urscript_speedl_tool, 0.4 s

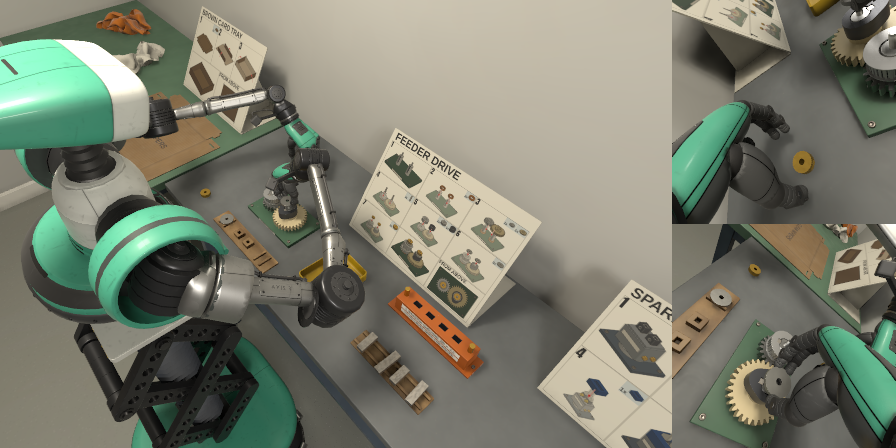R -134 837 837, 0 100 0, -64 0 76, 31, tips 15 22 124, 24 69 126, 7 68 125, -10 43 56, -22 41 51. L -103 888 1038, 1 100 0, -77 1 64, 68, tips 15 -5 124, 24 -88 126, 6 -88 126, -10 -40 66, -22 -39 59. Base. Camera 938, 0 75 67, 100 0 0

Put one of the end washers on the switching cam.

speedl(in_tool([-0.007, 0.003, 0.019, 0.00, -0.03, 0.00]), a=5) # right
rq_move(212) # right
set_thumb([0.000, 0.000, 0.000]) # right
set_index([0.000, 0.000, 0.000]) # right
set_middle([0.000, 0.000, 0.000]) # right
set_ring([0.000, 0.000, 0.000]) # right
set_little([0.000, 0.000, 0.000]) # right
speedl(in_tool([0.000, 0.000, 0.000, 0.00, 0.00, 0.00]), a=5) # left
rq_move(75) # left
set_thumb([0.000, 0.000, 0.000]) # left
set_index([0.000, 0.000, 0.000]) # left
set_middle([0.000, 0.000, 0.000]) # left
set_ring([0.000, 0.000, 0.000]) # left
set_little([0.000, 0.000, 0.000]) # left
set_base([0.000, 0.000, 0.000])
